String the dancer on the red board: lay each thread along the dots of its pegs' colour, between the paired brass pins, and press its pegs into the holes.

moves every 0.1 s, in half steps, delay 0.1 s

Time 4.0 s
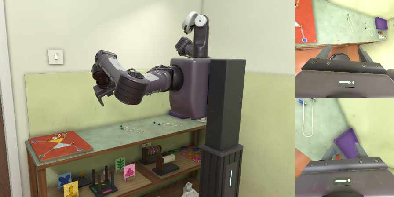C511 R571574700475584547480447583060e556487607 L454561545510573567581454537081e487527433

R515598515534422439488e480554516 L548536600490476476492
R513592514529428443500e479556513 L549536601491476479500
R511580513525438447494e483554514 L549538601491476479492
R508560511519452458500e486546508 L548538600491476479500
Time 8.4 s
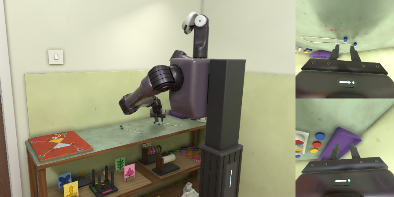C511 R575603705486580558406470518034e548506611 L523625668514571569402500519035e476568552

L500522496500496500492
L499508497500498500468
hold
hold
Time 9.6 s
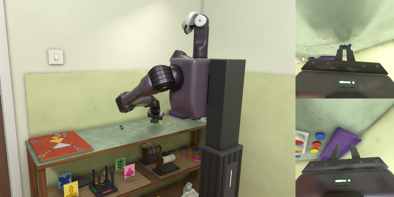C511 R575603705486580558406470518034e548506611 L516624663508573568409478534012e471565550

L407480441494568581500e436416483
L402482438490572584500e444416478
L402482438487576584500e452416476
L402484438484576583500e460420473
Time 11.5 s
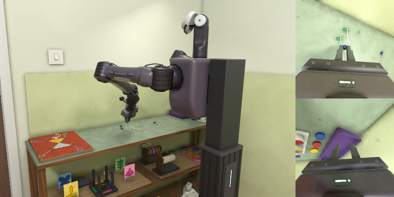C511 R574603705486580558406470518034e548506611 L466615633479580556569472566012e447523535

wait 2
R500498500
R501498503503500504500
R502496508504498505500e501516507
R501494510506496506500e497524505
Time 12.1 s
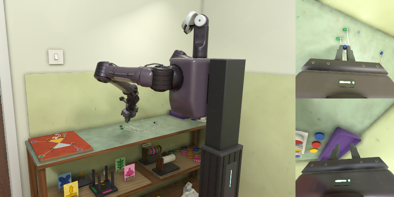C511 R574603705485579559407469518034e549506612 L466615633479580556569472566012e447523535

R497492514509496509500e497526505
R497490517510496510500e500526509
R496490519512494511500e500532512
R494486519513492514500e500536512
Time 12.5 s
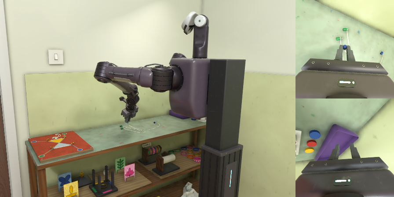C511 R574602708479575563408463513034e548511613 L466615633479580556569472566012e447523535

R492484518512492516500e499544513
R490480517513490518500e501548510
R485478515514488519500e500548512
R480476512514486519500e502550505
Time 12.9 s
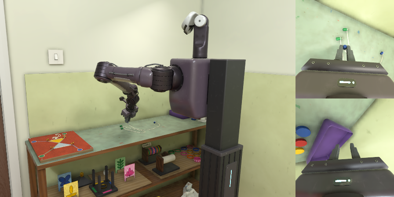C511 R572599713466565568413451504034e548520615 L466615633479580556569472566012e447523535

R477472508513482521500e504556509
R473470503514480524500e508560507 L502500497
R469468499514478524500e510560503
R462462495513472521500e512566502
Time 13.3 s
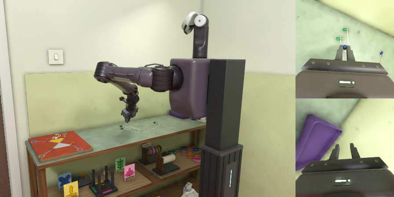C511 R567593715448551568422438487034e548532616 L466615633479580556569472566012e447523535

R457456490515466518500e515570502
R452454487520462509500e520564497
R449456488525456496500e521556500
R449460490530452483500e523548504
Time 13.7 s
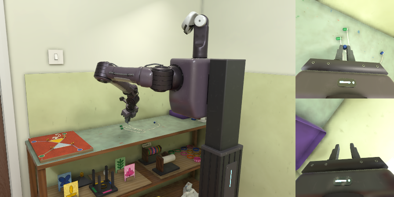C511 R557585714427537558436433462034e551547615 L466615633479580556569472566012e447523535

R452468492534452471500e525540505
R458480493535454462500
R472490496530460459500
R493502501519474458500
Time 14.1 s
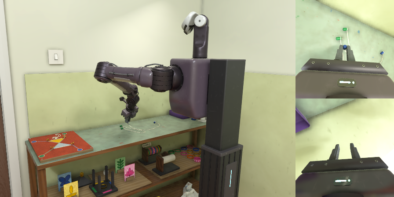C511 R546578713418542538445459427034e557558615 L466615633479580556569472566012e447523535

R519510504504492459500
R540512506492512461500e545544505
R554508510484532468500e547546501
R555504508484544475500e548542499
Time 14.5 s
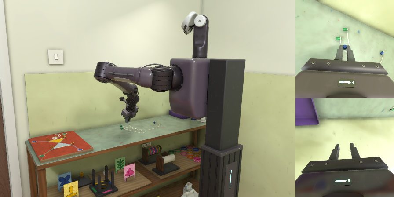C511 R549580714432565533442480421034e566568616 L466615633479580556569472566012e447523535

R548500504487548482500e548538499
R539498499489548487500e548534497
R530498496491546491500e545532493
R521500491496544495500e543528492
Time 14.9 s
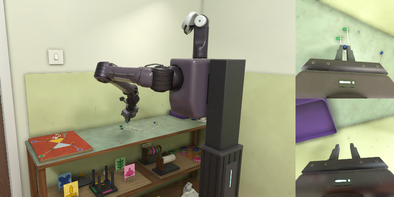C511 R559581715457579545416484448034e578578615 L466615633479580556569472566012e447523535

R512504486499542497500e542526491
R504506481501538498500e543524489
R496510479501532498500e541520488
R490514476502530501500e538518489
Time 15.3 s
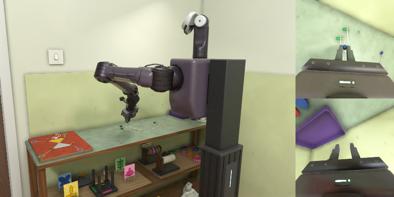C511 R562582713476581554404486478034e589585613 L466615633479580556569472566012e447523535

R488518473503528504500e534516489
R487520470503524504500e532514488
R485522469503520504500e529512489
R485524469503516504500e526512490
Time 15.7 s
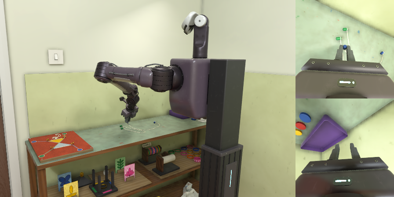C511 R559587707487579559401486498034e599588610 L466615633479580556569472566012e447523535

R485524469503514504500e525510489
R486522472502514505500e522506489
R488520473502512505500
R490520474501508503500
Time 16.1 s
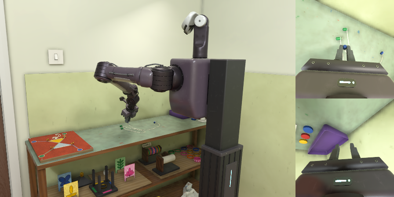C511 R556592701492578562402482510034e606591608 L466615633479580556569472566012e447523535

R491516479501506503500
R494512483501504503500
R494508485501504503500
R497504489
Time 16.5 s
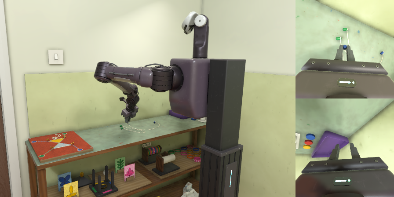C511 R554596697494577563403480515034e609591607 L466615633479580556569472566012e447523535

R500502496
hold
hold
R490502492
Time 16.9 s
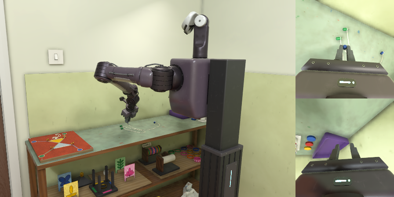C511 R553597696494577563403479516034e610591606 L466615633479580556569472566012e447523535

R477508487499498502500
R462514481498496503500
R446520474496494503500
R426528468497494501500e471500498
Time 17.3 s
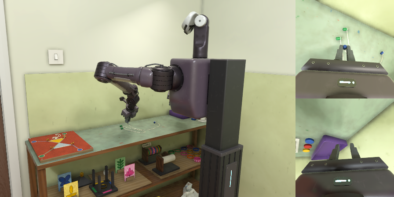C511 R548600694492578562403478515034e607592605 L466615633479580556569472566012e447523535

R413534463500496500500e469496503
R410536459505498491500
R410534459507498483500
R424530464510502478500
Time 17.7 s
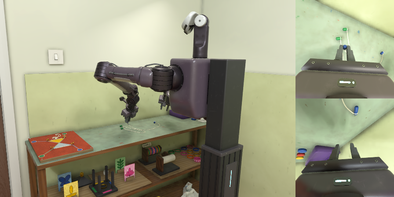C511 R530607686492578562403481512034e602590609 L466615633479580556569472566012e447523535

R439526470513504477500
R459516479512504479500
R473510483507502483500
R487504490
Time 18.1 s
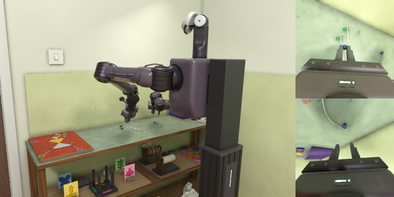C511 R516613681507572569401497513034e592579620 L466615633479580556569472566012e447523535

R498500495501500498500
hold
hold
R501498498
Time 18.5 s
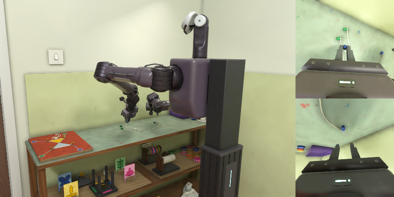C511 R515614680510571570401500514034e589577621 L466615633479580556569472566012e447523535

hold
R502504497500500500497
R502516497500500500497
R502534497
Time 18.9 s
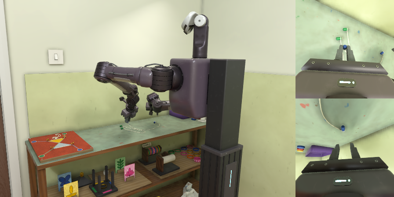C511 R514614680510571570401500514034e589578620 L466615633479580556569472566012e447523535

R503550495
R503556495
R503550495501500503494
R502536497501500503493
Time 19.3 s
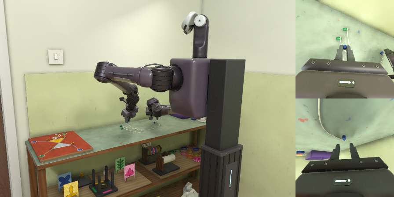C511 R515625679510571570401501514031e588583614 L466615633479580556569472566012e447523535

R503522499500500500500
R501508498500500500476
hold
hold
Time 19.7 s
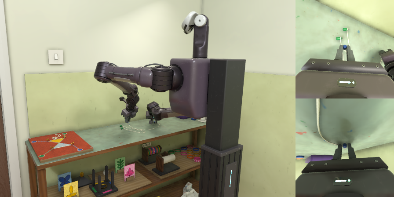C511 R515630679510571570401500514013e587585611 L466615632479580556570472566012e447523535

hold
R501498498 L500498500
R501492498 L500494500
R503480495497494496500 L499490497
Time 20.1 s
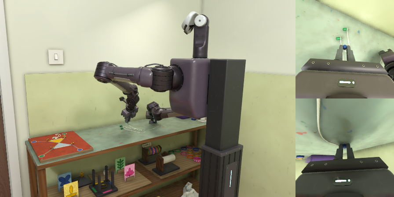C511 R515630679510571570401500514011e587585611 L466615633479580556569472566012e447523535

R504466489494486490500 L495486493499500502500
R502458480494472483500 L486482488498498503500
R503454474491456475500 L477478485498498503500
R503452465495442468500 L470476481498498503500
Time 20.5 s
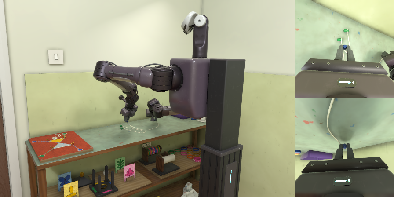C511 R515624677507573568400508502011e591584615 L464612632478580555569473567012e447521533

R504452456505428466500 L463474475498498503500
R505456450512418466500 L460474473497498505500e492484473
R505456450519416462500 L457474474497500505500e494478474
R504456452523418463500 L459474475497498505500
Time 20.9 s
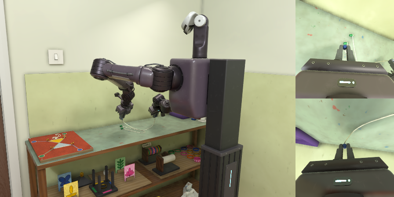C511 R515614668489572569418533453011e606584617 L455607627475581554569476568012e445518527

R502456451526418462500 L457474474497498505500
R502460451530420459500 L457476474497498505500
R501460448534422459500 L457476474497498505500
R500464447536424460500 L458480477497498505500
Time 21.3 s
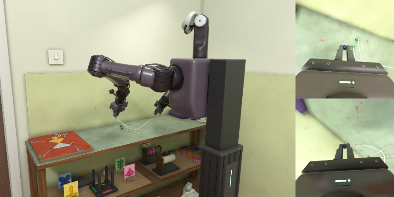C511 R516605657466565568473563427011e622583615 L446602621471581552569480569012e443515520

R498472446537424459500 L462484479497498505500
R494482444539426458500 L465488481497498505500
R492490441542428457500 L467494482498498503500
R488498439543428455500e512484511 L468500484498498503500
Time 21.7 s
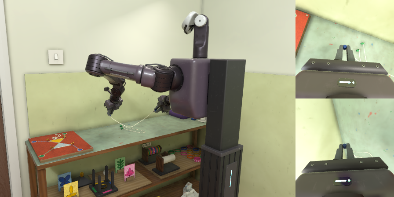C511 R515599645448560561535580451012e633581613 L437598617467581549569485571012e442514515

R488504436543428455500e503490511 L469502485498498503500
R488504436544428458500e499486518 L471502486497498505500
R488504436546428459500e491486520 L471502486
R489504437546428462500 L471502486498500503500
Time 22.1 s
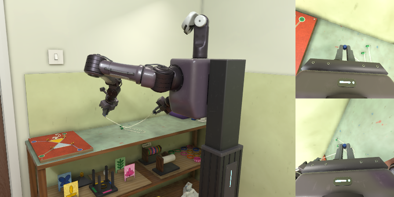C511 R512599632438561549573568508012e635577617 L430599614465581547568488572012e442514512

R489504437545428464500 L472502484498498503500
R487504433542428466500 L472504484497498505500
R485506432539430471500 L471504486e500498500
R483508431534432476500 L471504486498498503500
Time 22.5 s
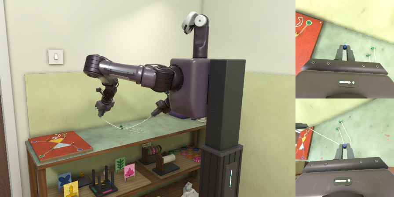C511 R509599618432565535566534567012e630574622 L423600611462580546568491573012e441515510

R481506428529434477500 L474504485497498505500
R478508424522436480500 L474506485497498505500
R478508421518438485500 L474508485497498505500e497520498
R476508420514442487500 L476508486497498505500
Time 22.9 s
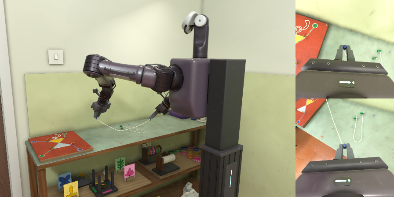C511 R504601602431571515527506596012e619574626 L416601608459580543567495574012e441514509

R476508420511444488500 L476508486497498505500
R478506428507450488500 L477506487
R483506440503458486500 L483506490498500503500
R487504454502470485500e431474512 L489504491498500503500
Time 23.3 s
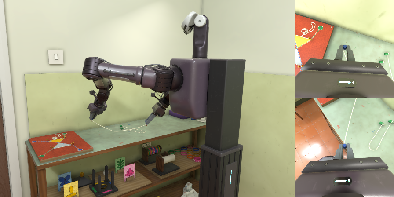C511 R498603585436577493485497599012e604573627 L410604605456580541567498575012e441517507

R492502468499482486500e439458519 L494500494
R498498483498490487500e459464516 L497498496
Re481484505
R504498497498500499500
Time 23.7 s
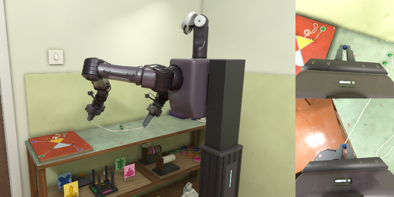C511 R496604578447583483468499595012e591567630 L408605604455579541567500575012e441517507

hold
hold
hold
hold
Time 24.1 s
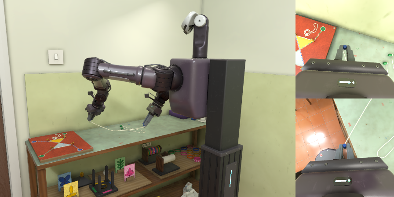C511 R496604578448583482468500595012e591566630 L408604604455579541567500575012e441517507

R502500501
R503500502
hold
hold
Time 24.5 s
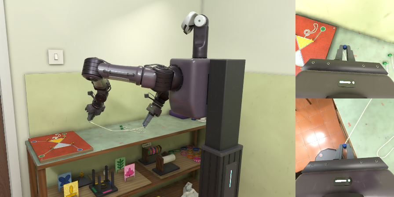C511 R496604578448583482468500595012e591567630 L408604604455579541567500575012e441517507

hold
hold
hold
hold
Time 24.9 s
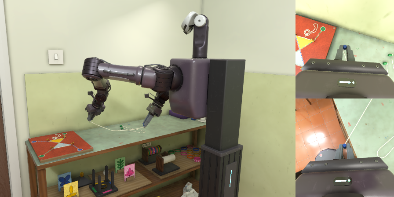C511 R496604578448583482468500595012e591567630 L408604604455579541567500575012e441517507

hold
hold
hold
hold
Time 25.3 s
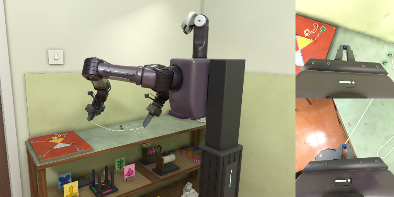C511 R496604578448583482468500595012e591567630 L408604604455579541567500575012e441517507

hold
hold
hold
hold
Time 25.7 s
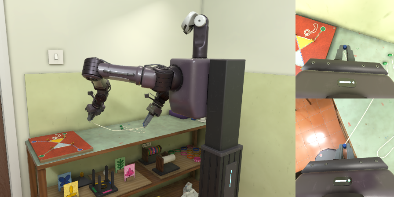C511 R496604578448583482468500595012e591567630 L408604604455579541567500575012e441517507

B501503500
B502509500
B505519500
B507529500
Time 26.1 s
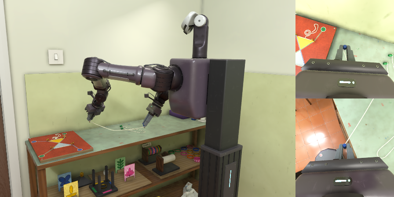C511 R495604578447583482468500595012e589567629 L407604604454579541567500575012e439517506

B510537500
B511544500
B513550500
L501498498 B514554499
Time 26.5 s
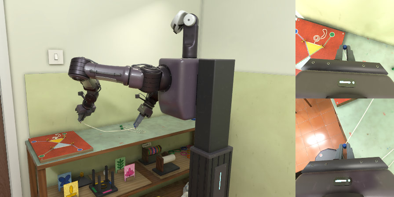C511 R480604572448583482468500595012e574567624 L392604598454579541567500575012e424518500

B515556499
B515557500
B514557500
B514556500
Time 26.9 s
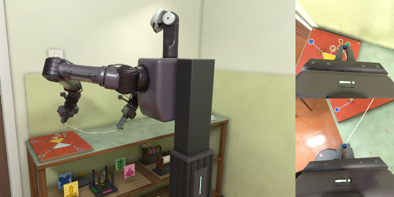C511 R456604563448583482468500595012e551567615 L368605589455579541567500575012e400518492

B513552499
B512547500
B510541500
B509533500
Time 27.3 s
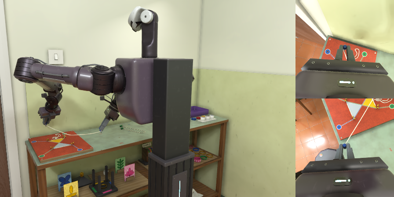C511 R433604554448584483468500595012e529567606 L345605580455579541567500574012e378517483

B507525499
B504516500
hold
hold
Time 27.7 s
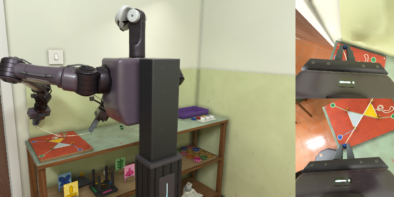C511 R422604550448584483469500595012e518567601 L334605576455579541567500574012e367517479

hold
hold
hold
hold
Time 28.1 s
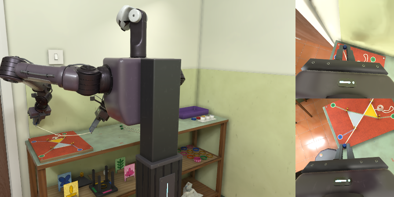C511 R423604550447583482469500595012e518567601 L335604576454579541567500574012e367517479

hold
hold
hold
hold
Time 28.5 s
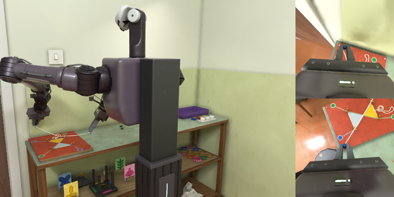C511 R422604549448583482468500595012e517567601 L334605576455579541567500574012e367518478

hold
R503502499 L501502498
R504508497e502492505 L504508497
R504516497 L504514497
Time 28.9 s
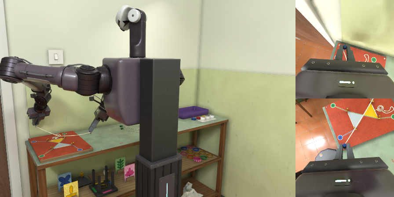C511 R422605549448583482468500595012e517567601 L334605576455579541567500574012e367518478

R504522497 L503518499
R506526497499500502500 L503524499
R506528497500500504500 L504528497503500504500
R505532496497500510500 L504530497505500507500
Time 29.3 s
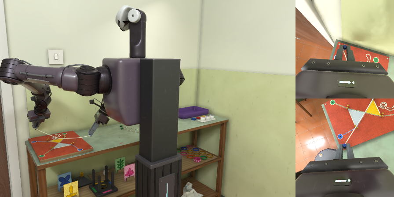C511 R423609549447583482468500595012e520568601 L334609576455579541567500574012e366520479

R504534497494500515500 L505534496507500508500e497532498
R504534500494500519500 L504534497509500509500e497532498
R504532500493500521500 L504530497509500509500e500524500
R502524497495500518500 L504522497508500507500
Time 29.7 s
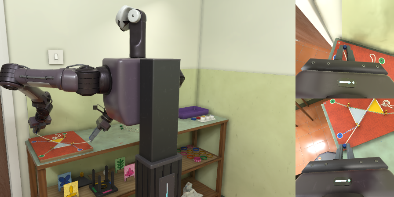C511 R423617549440577480468500595012e531573599 L334617575450575544567500575012e366525479

R499516490498500512500 L501516494504500505500
R494508478 L500508488503500504500
R486502467 L499500481e499510481
R478498458 L497498476e498510474
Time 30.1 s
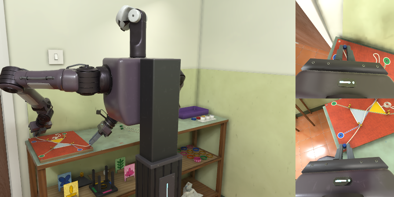C511 R422621546433571478468500595012e538576596 L335621574447571547567500575012e366527477

R472496455 L499498472e500506475
R468496464 L502496476e499504477
R467496477 L504496480
R469498494 L506496485
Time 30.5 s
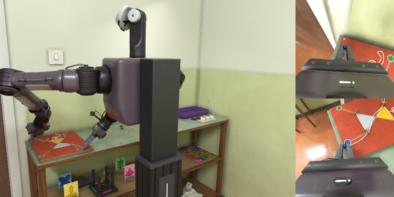C511 R416621537433571478468500595012e529579593 L334621569447571547567500575012e366529471

R474498506 L506496490
R481496510 L506496494
R488496509 L505496496
R494498506
